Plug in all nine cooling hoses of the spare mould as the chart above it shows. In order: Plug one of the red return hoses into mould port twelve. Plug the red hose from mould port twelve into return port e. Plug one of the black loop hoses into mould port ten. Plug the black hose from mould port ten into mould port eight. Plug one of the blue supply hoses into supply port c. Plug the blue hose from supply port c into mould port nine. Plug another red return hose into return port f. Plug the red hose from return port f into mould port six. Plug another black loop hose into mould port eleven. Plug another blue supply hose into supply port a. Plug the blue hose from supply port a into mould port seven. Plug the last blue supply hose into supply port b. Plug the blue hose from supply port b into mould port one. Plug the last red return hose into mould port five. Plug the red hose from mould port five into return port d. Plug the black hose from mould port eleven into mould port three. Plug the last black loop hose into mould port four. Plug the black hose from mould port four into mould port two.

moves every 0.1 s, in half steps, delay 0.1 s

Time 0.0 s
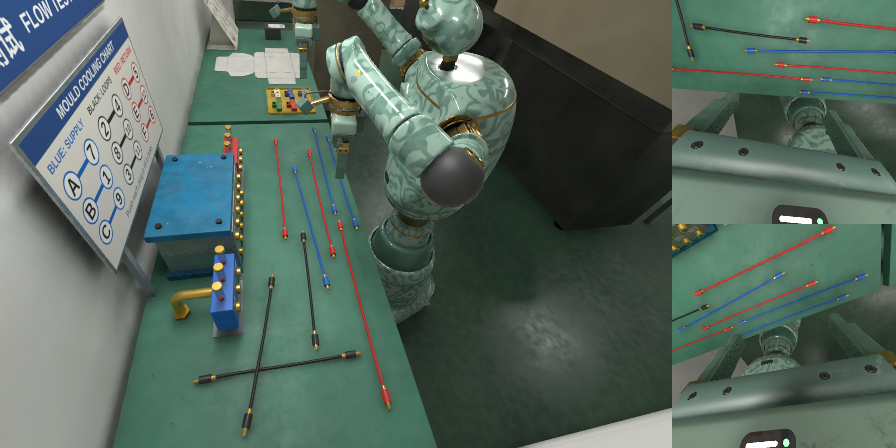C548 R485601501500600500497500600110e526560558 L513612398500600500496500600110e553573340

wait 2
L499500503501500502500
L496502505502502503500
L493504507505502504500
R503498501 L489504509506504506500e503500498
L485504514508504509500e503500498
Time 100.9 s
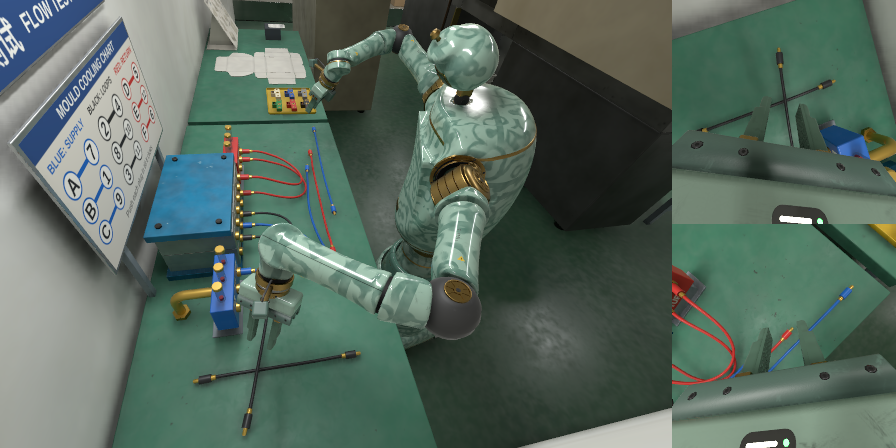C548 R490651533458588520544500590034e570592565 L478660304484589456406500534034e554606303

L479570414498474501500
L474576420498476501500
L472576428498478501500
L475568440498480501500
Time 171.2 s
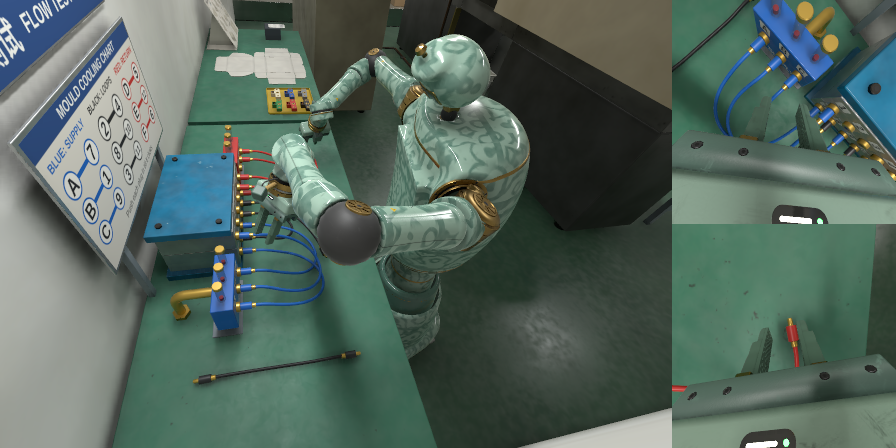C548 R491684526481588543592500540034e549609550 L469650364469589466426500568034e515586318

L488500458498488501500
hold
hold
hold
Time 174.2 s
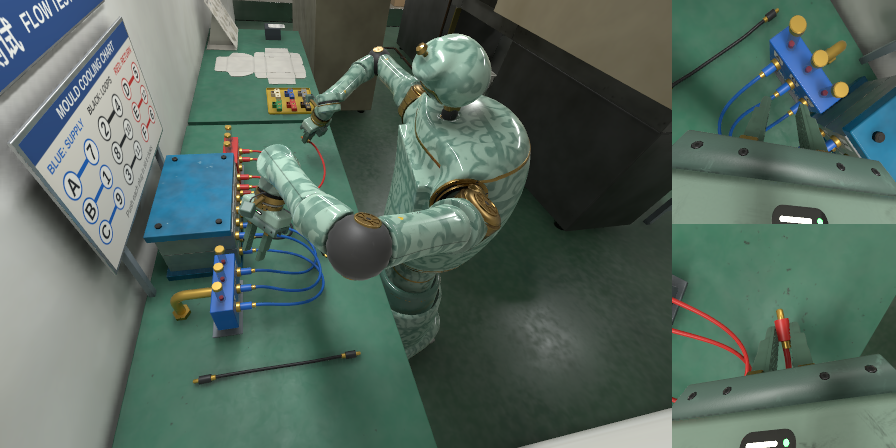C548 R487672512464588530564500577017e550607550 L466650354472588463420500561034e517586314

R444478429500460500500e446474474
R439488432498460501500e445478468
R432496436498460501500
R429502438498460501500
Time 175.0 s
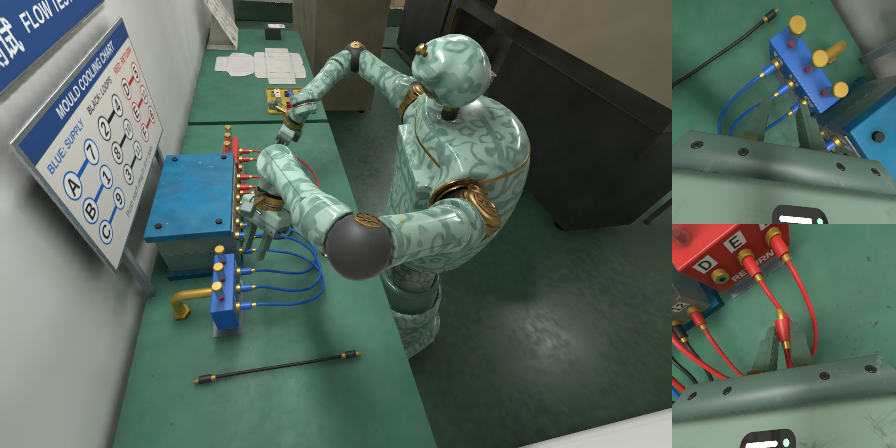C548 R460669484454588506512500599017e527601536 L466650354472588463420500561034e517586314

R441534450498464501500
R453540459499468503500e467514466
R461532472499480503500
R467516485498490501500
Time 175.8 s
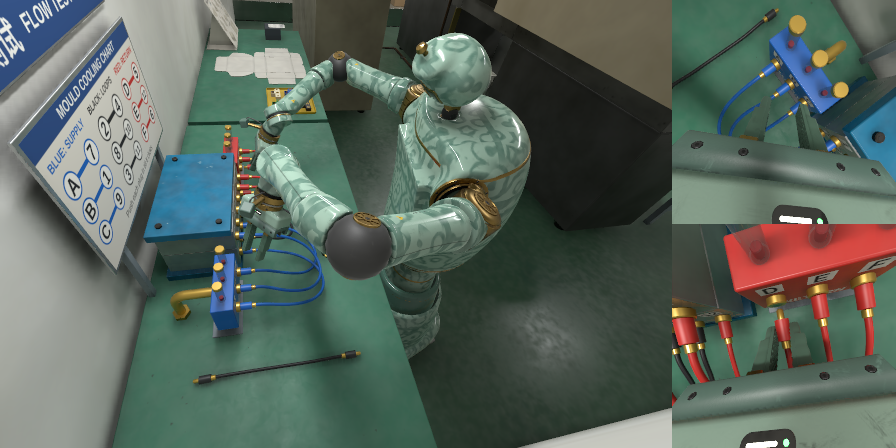C548 R442678471454588491481500598017e515606525 L466651354472588463421500561034e517586314

hold
hold
R502500503
hold
hold
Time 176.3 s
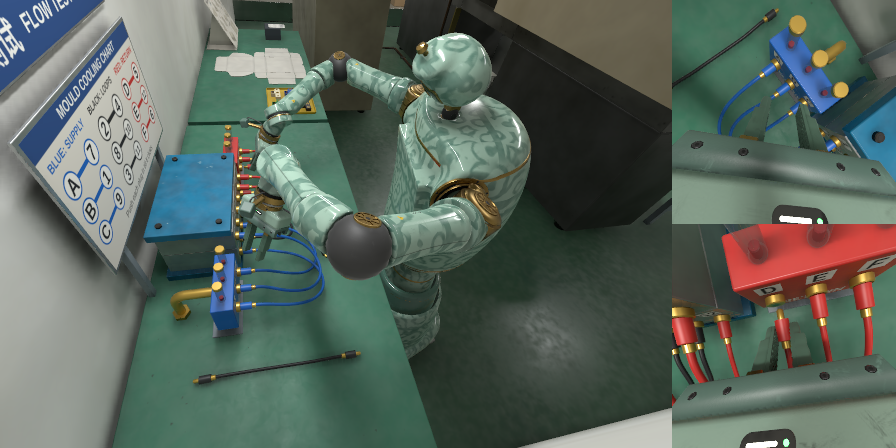C548 R442678472454588491481500598017e515606525 L466650354472588463420500561034e517586314

hold
R492500495
R483500492500498500500
R478500490
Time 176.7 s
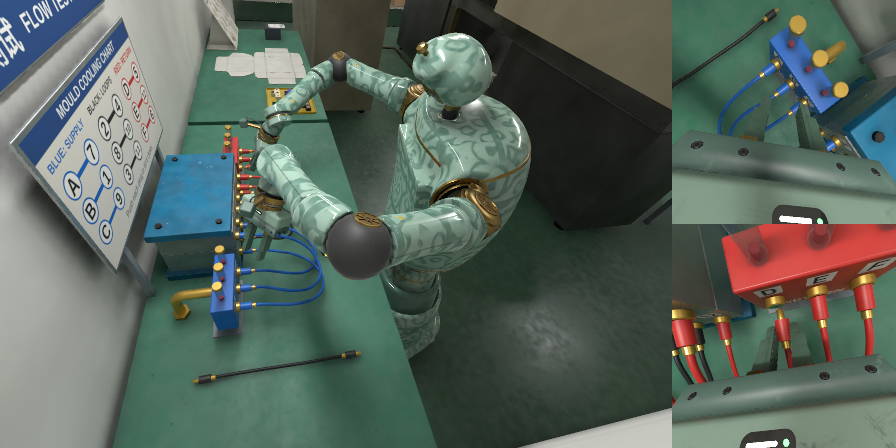C548 R441678471454588491481500598017e515606524 L466650354472588463420500561034e517586314

R477500493
R474502495501500502500 L500500500
R471502495
R472502496
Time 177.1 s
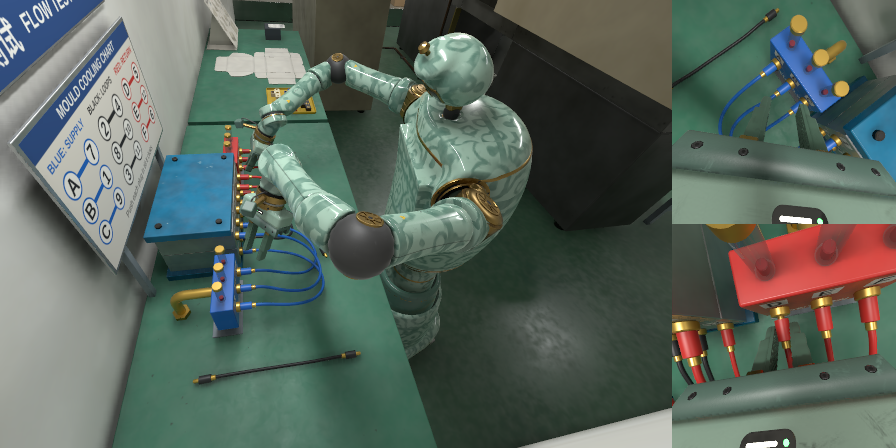C548 R438678470455589491480500598017e513606521 L467650354472588463421500561034e517586314

hold
hold
R487502498
R493502500500500504500
R498502501
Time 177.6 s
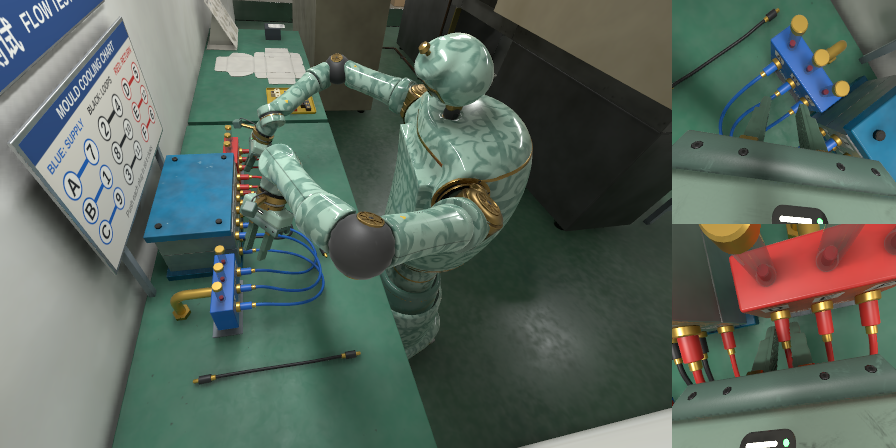C548 R437678470455589491481500598017e512606520 L467650354472588463421500561034e517586314

R504502502
hold
R504502500
hold
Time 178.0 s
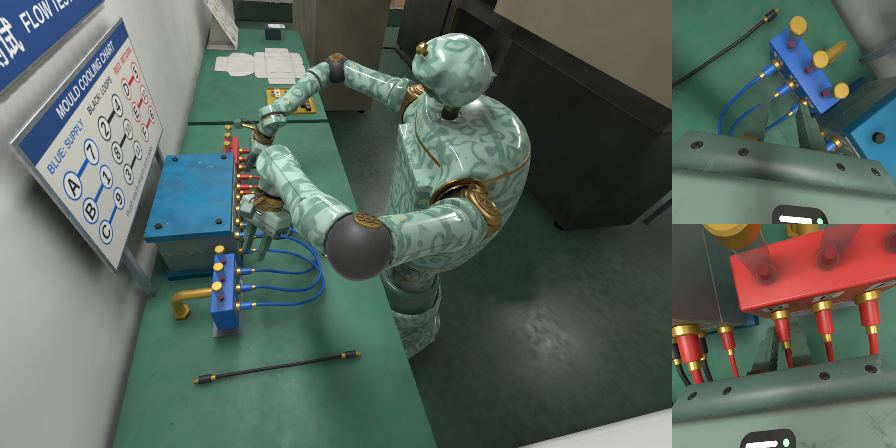C548 R437678470453588491481500598017e512606522 L466650354472588463420500561034e517586314

hold
R503502501500500500513 L515506512500492500500
L530512526500482500500
R500500500 L545520543500472500500
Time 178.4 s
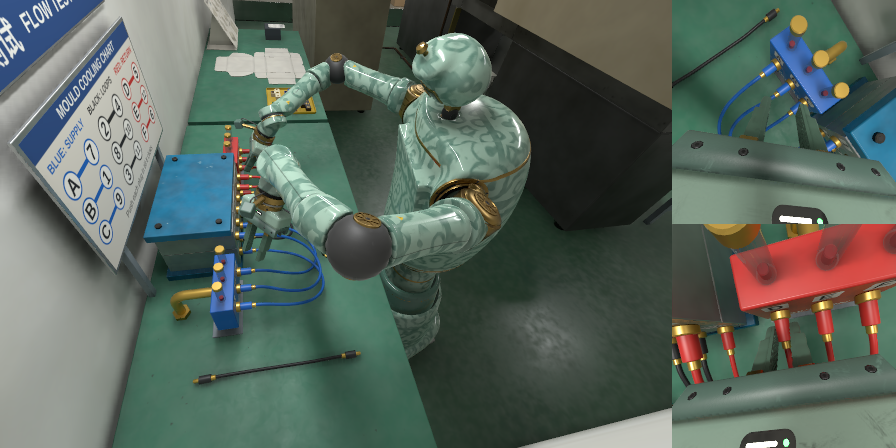C548 R437679470453588491481499598025e513607522 L467651355473588462419500559034e517586315

L552524550500468500500
L556528552500464500500e467522546
R503492501 L559528553499464498500
R515474505 L559528553499464498500
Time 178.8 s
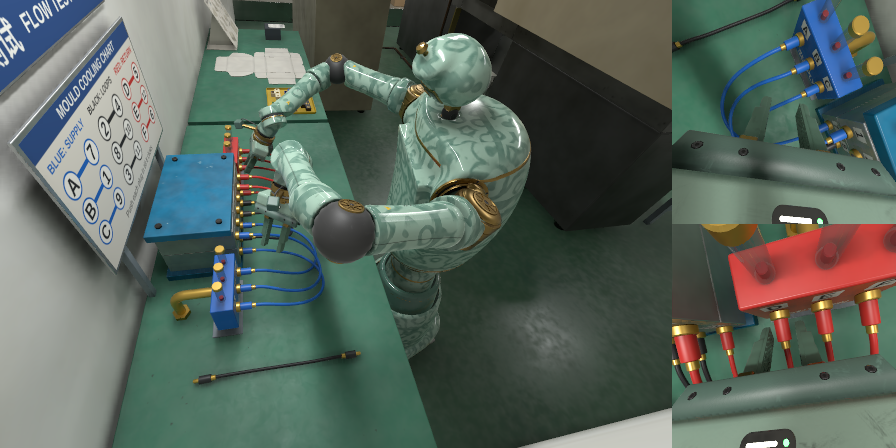C548 R437679470453588491481499598030e513607522 L477656365481588457408500540034e511588323

R529452508500502500504 L557526554500462500500
R544438522499510498500 L559528553500462500500
R554432537501520497500 L559530553500464500500
R558438551502530499500 L554532549500464500500
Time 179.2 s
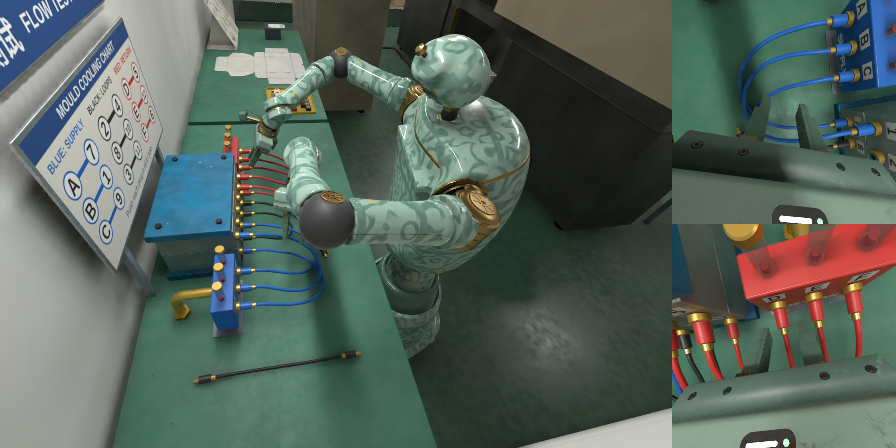C548 R443670472453588492484500599034e517602526 L489662376494588453401500513034e506594334

R562444558502538499500 L551536548502464499500
R561448561499540498500 L548542543502464499500
R559448560499540498500 L544548541500464500500e490568532
R553456552501536497500 L540556538500462500500
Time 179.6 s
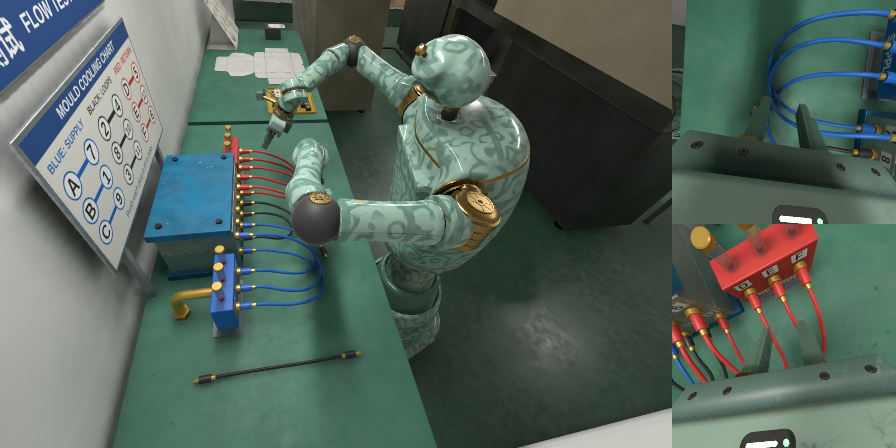C548 R455658483453588504508500600034e527596535 L500670386506588453401500487034e502604342

R542466542502528499500 L537560533500464500500
R525482525502516499500 L527556525500470500500
L521544518502476499500
L511524510503486501500
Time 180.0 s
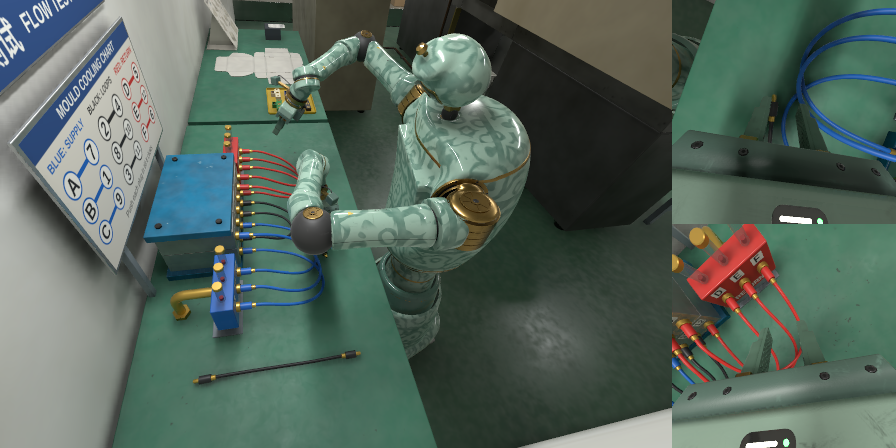C548 R464651492455588512527500596034e534593540 L507681393518588456407500462034e501618347

L504508502
hold
hold
L503522501500502500495
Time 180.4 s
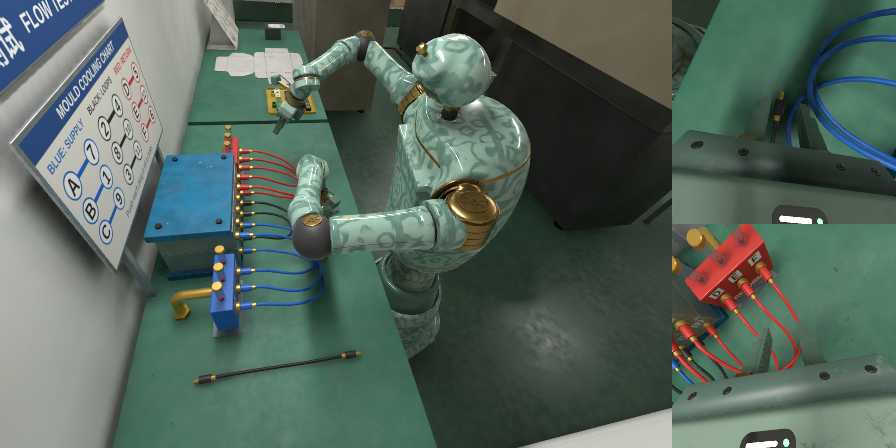C548 R464651492455588513527500596034e534593540 L508685394520588458410500457034e502622347

L505542504
L506548506
L505540504
L504532502
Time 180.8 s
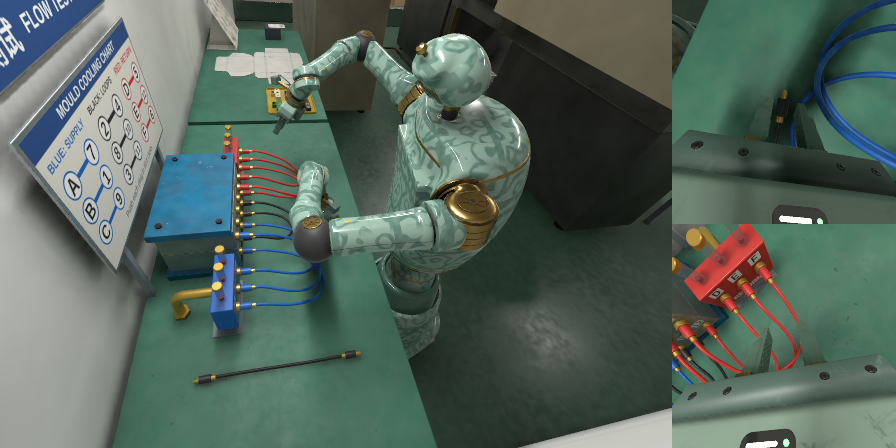C548 R464651492455588513527500596034e534593540 L509692395520588457410500457029e502626349

L503524501
L501520502
L501518502
L503512501
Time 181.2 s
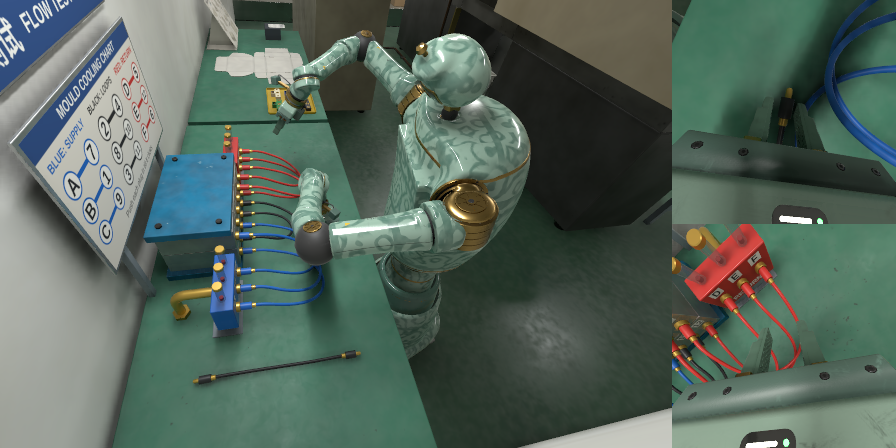C548 R464651492455588513527500596034e534593540 L510697395520588457410500457029e503630349

L502512499
hold
hold
L502494499502500496505
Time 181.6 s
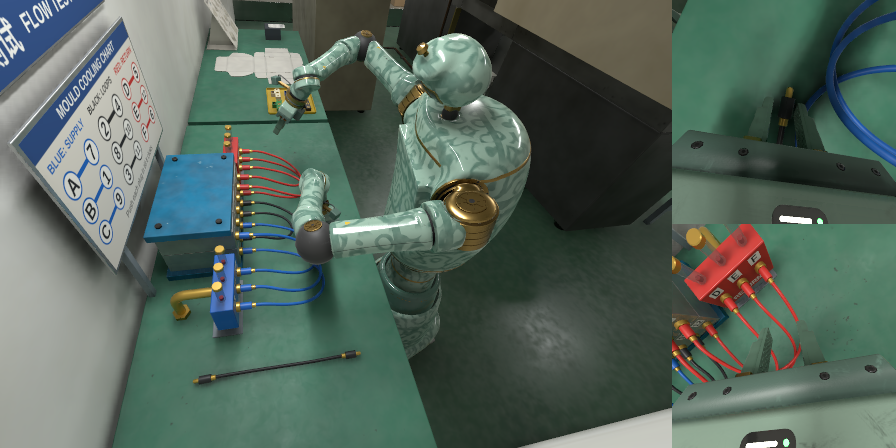C548 R464651492455588513527500596034e534593539 L510698395519588457410498457029e503630350

L502476499504500495500e499496487
L501462497
L502458496503500498500
L502472499
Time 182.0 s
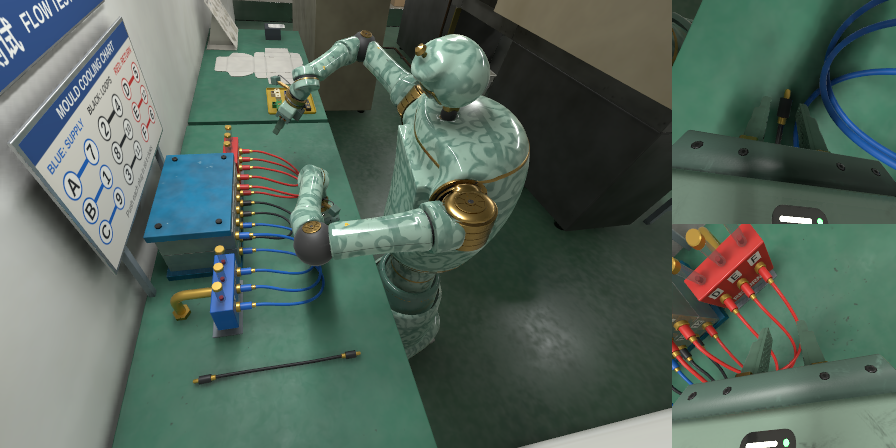C548 R463651492455588513527500596034e534593540 L509692395521588458410501457034e502628348

L502490499
hold
hold
R502498499 L500512500500498500495
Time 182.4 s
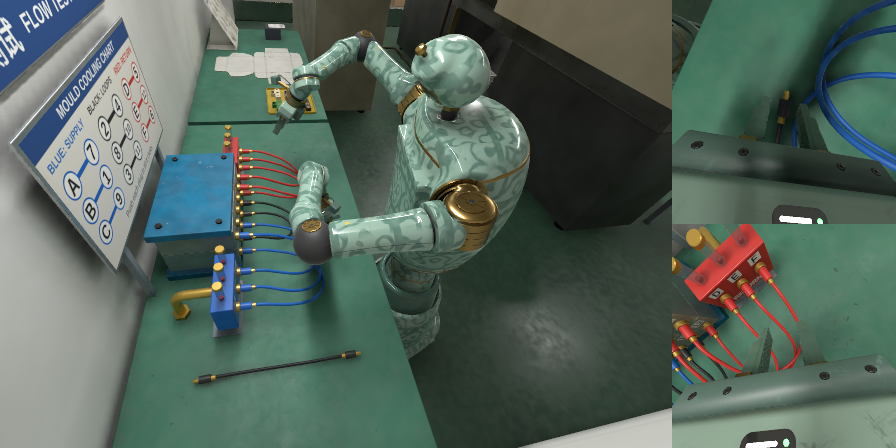C548 R463651492455588513527500596034e534593540 L510690395521589459410501457034e502626347

L499524503498498501500
L499530503
L500526500
L502524499
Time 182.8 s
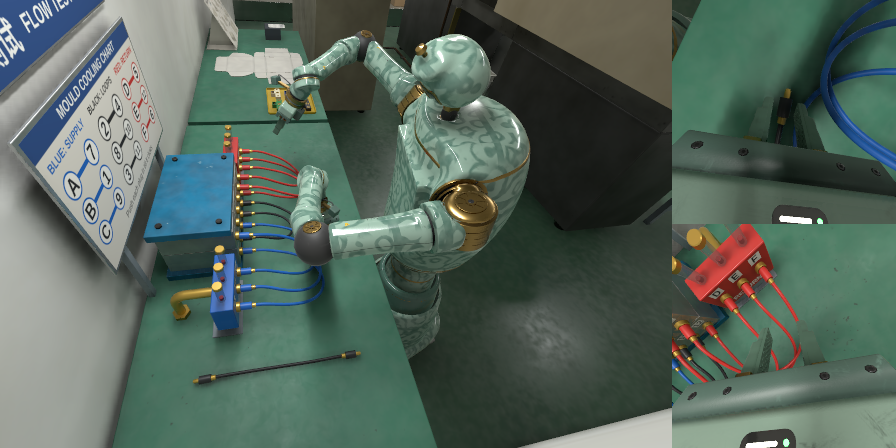C548 R464651492455588513527500596034e534593540 L509695395521588458410501456029e503628348

L502522499498502501500
L501514502
hold
hold
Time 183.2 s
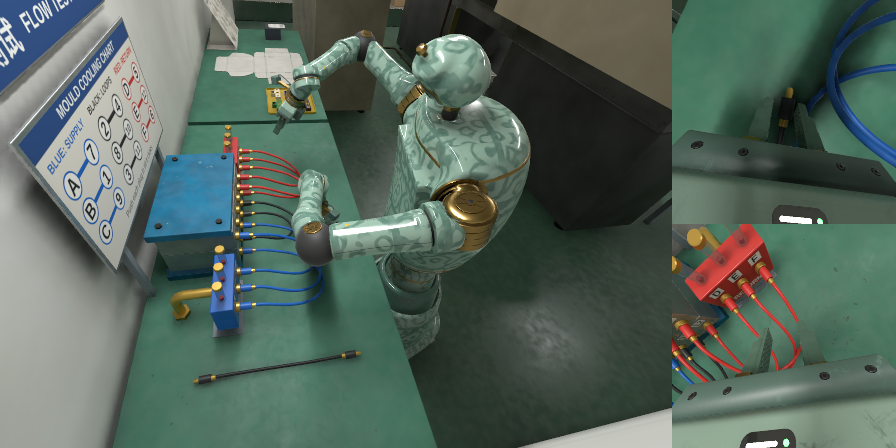C548 R464651492455588513527500596034e534593540 L510698395521588457410500457029e503631350

hold
L499502498502500499471
hold
hold
L500502500
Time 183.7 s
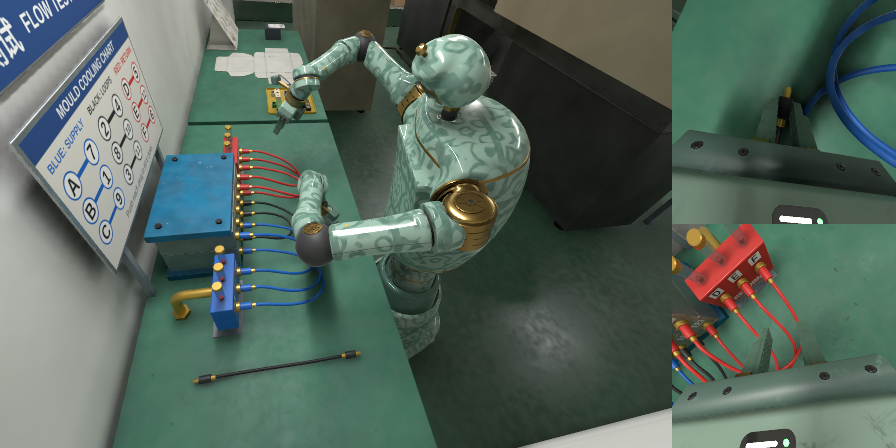C548 R464651492455588513527500596034e534593540 L509698395521588457410500457017e503631349

hold
L500502500501500502500
hold
hold
L500480500500510500500
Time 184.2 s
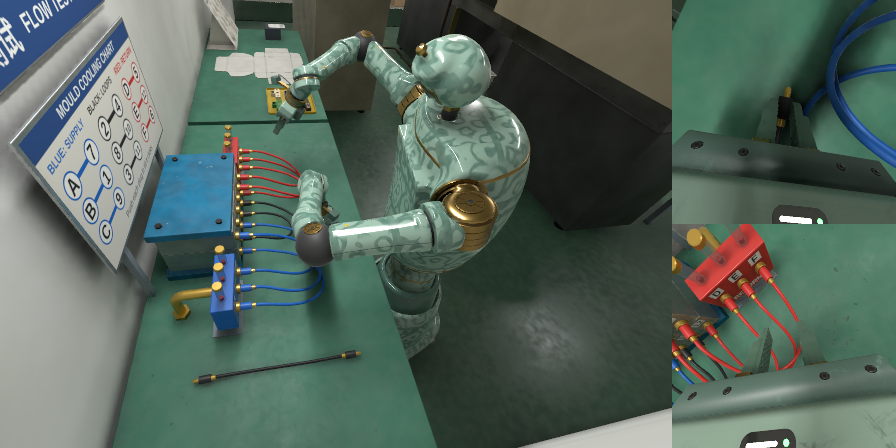C548 R464651492455588513527500596034e534593540 L509698395521588457410500457017e503631349

L502456499500520500500
L502432499500530500500
L502420499500536500500
L501414497500540500500e494428509
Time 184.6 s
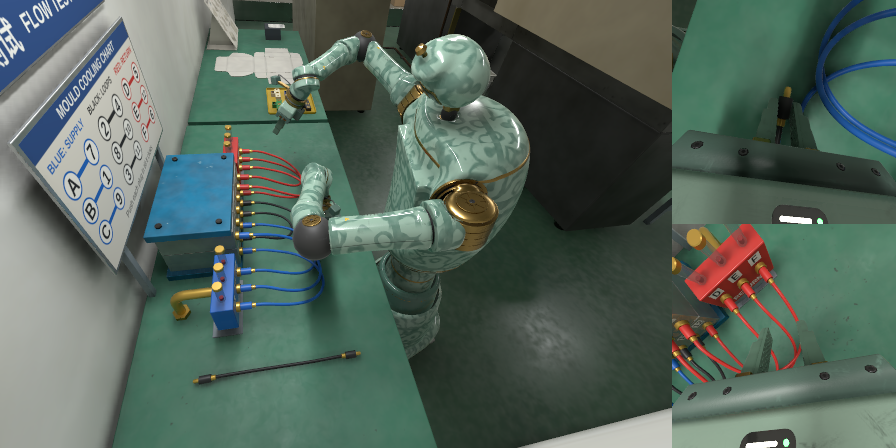C548 R464651492455588513527500596034e534593540 L509690395515588455405500469017e501624350

L501414497499540498500e497428507
L497416499497538499500
L490420504498538501500
L476428508500540500500
